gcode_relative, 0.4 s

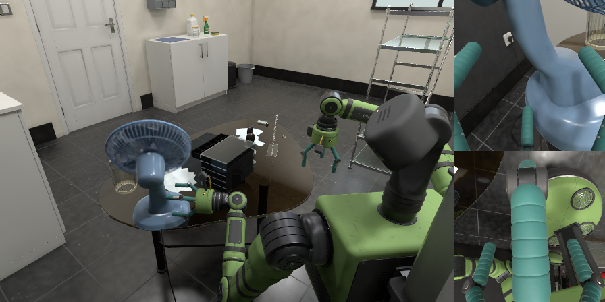R 476 -35 216, 0 0 -100, 0 -100 0, 102. L 447 490 133, 20 98 0, 94 -20 29, 102. Camera -348 376 750, 87 -9 -48, -10 -99 0

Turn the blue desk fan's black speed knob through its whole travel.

T1 G91 G1 X0.2 Y-41.2 Z0.3
T2 G91 G1 X10.3 Y41.7 Z-1.3
